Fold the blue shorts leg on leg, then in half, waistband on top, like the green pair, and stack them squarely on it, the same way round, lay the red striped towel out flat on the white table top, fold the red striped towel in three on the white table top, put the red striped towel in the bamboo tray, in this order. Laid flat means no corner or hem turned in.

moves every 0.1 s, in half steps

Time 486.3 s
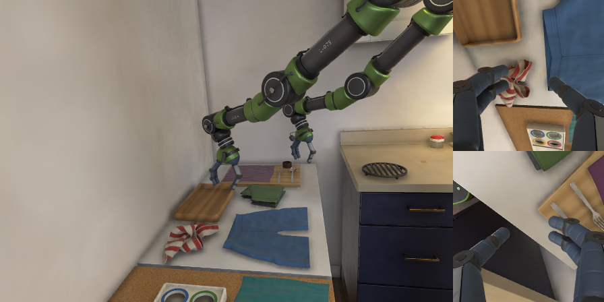C516 R581616610496600509442491581051t500466645i512534646m488534646e628531558 L488611536478598501588520458055t500536646i512464647m488464647e542520485

R475512468507520507500t500502500 L491514507507460519500t500497499i500501499m500501499
R477514466507520507500t500514498i500490499m500490499 L491514505507458517500t500487497i500511498m500511498
R477512466507520507500t500502500i500497500m500497500 L493512505509458518500t500501501i500500501m500500501
R479512464505520505500t500508498i500493499m500493499 L495512505510458516500t500492499i500507500m500507500
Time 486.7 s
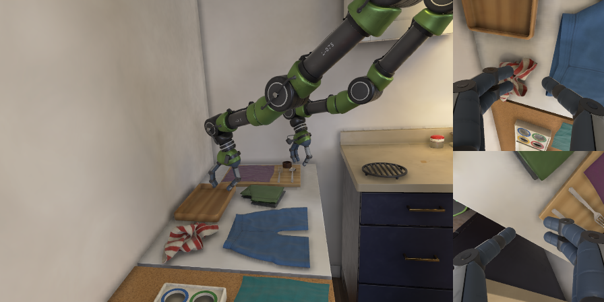C516 R577618606494599513450486586038t500474644i512528646m488528646e630534554 L487613537470595499593529476038t500527644i512472646m488472646e544523483

R477510464505520507500t500495501i500502501m500502501 L497512504510458514500t500505502i500498501m500498501
R479510464503520505500 L499512504510456514500t500504501
R480510462503520507500 L502512502510456512500
R482510463501522506500 L504510503511456510500
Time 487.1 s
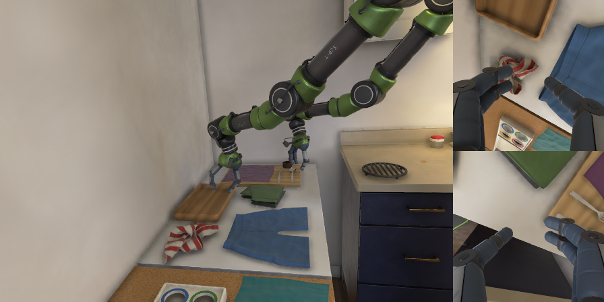C516 R573620600493598516461482591044t500469645i512530647m488530647e631537550 L486615538463593495593537503044t500531645i512470647m488470647e546527481

R482510461501522506500 L504510503511456508500i500499500m500499500
R482508459501522506500 L506510501511456508500
R485508457501522504500 L506510503511454508500
R487506457499522504500 L508510501511454506500
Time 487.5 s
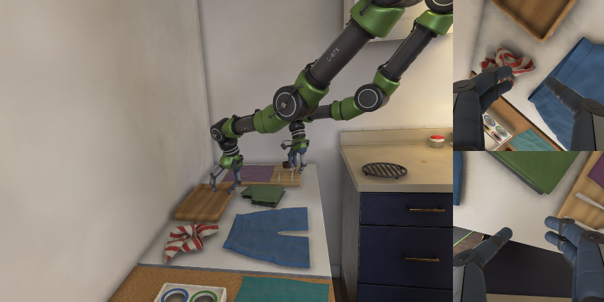C516 R570622594492598518473481594044t500469645i512530647m488530647e632541545 L486617538461592491588540527044t500531645i512470647m488470647e549530479

R487506457497522504500 L508508503513454504500
R487506455497520506500 L512508502514454502500
R487504455497520506500 L514510502514454502500
R489504454497522506500 L515508505514454500500
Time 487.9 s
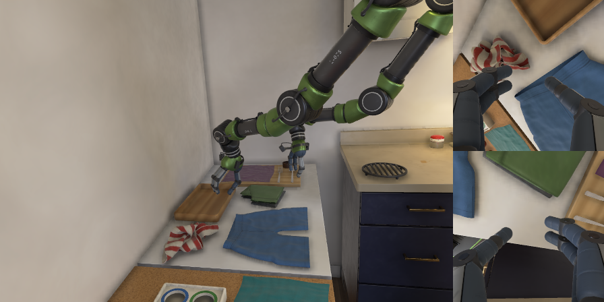C516 R568623587492598517484482597044t500469645i512530647m488530647e634543541 L487619539462592487577539550044t500531645i512470647m488470647e551533477

R489502454497522504500 L517510505514454498500
R490504452495522503500 L519508505515454496500
R492504452493522503500 L519508505515454496500
R492502450493522503500 L521508506515454494500
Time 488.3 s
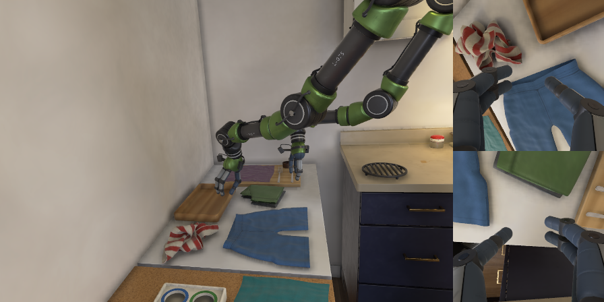C516 R566624580492598516497484599044t500469645i512530647m488530647e636546537 L490621540467593486563533571044t500531645i512470647m488470647e553535475

R494502448493522503500 L523508508515454494500
R494500448493522503500 L525506510517454493500
R496500449491522503500 L525506510518454491500
R494498448491520503500 L527506510518454491500
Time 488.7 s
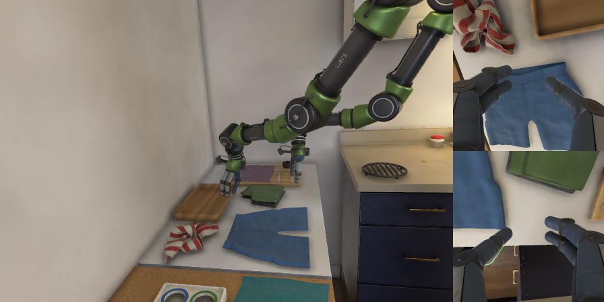C516 R565624572493599513508488599044t500469645i512530647m488530647e639548533 L494622542475596487544524586044t500531645i512470647m488470647e556538473

R496498447489520502500 L524504512518454489500
R496498447489520502500 L526504512518456489500
R498498449489520502500 L526500514518458489500
R500498451490518500500 L524498514518462489500
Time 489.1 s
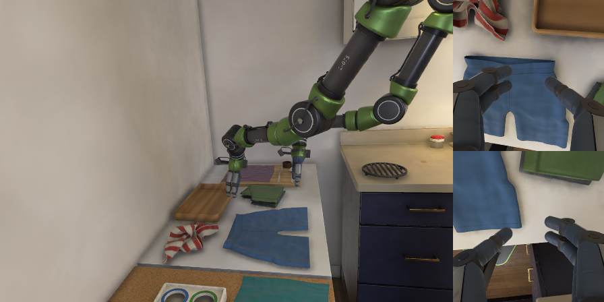C516 R564624565493599509518492598044t500469645i512530647m488530647e642550530 L497623544482598490526514595044t500531645i512470647m488470647e558540471

R501496456490516500500 L524498514516464488500
R502496460492514501500 L520498513516468488500
R502496462492514501500 L518498511514472490500
R501496468494512501500 L516498511512476490500
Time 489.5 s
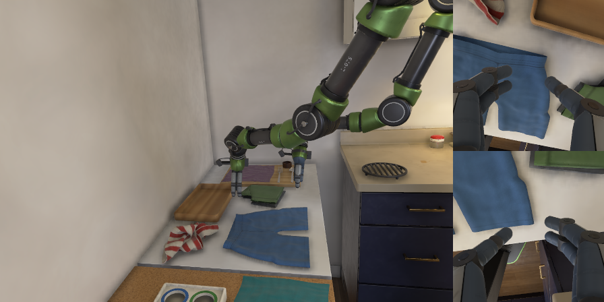C516 R564623558493600505527497596044t500469645i512530647m488530647e644551527 L501623547491599496507504600044t500531645i512470647m488470647e560542469

R501496472494510501500 L515498508511480492500
R502498476494508499500 L511498508509484493500
R503498482496506499500 L509498506507488495500
R502498488
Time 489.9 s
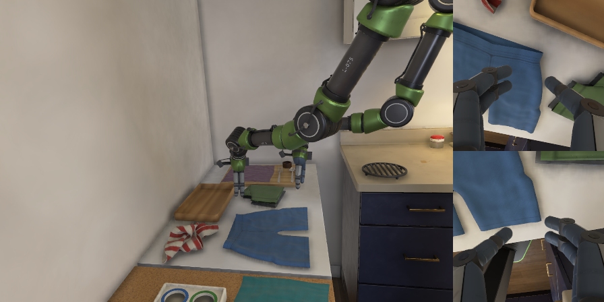C516 R564623555494600502531500595044t500469645i512530647m488530647e646552526 L502623548495600500499500600044t500531645i512470647m488470647e561543468

hold
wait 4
R504498499 L505498497
hold
hold
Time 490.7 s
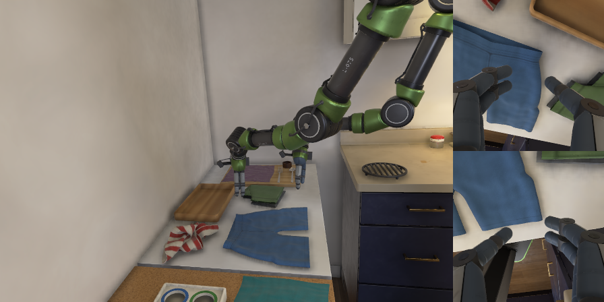C516 R564623554494600502531500595044t500469645i512530647m488530647e646552525 L503623548495600501498499600044t500531645i512470647m488470647e562543468

hold
R502498498
L502498498
L502498498500498500500
hold
R502502498 L502502498
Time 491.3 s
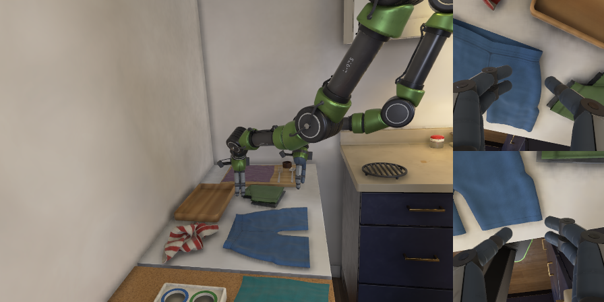C516 R564623554494600502531500595044t500469645i512530647m488530647e646552525 L503623548495600501497499600044t500531645i512470647m488470647e562544468

R502516498e498516502 L502514498e497514504
R502534498e498534502 L502532498e497532504
R502554498e495550503 L502552498e495548503
R500566498e495556503 L502566498e495552505
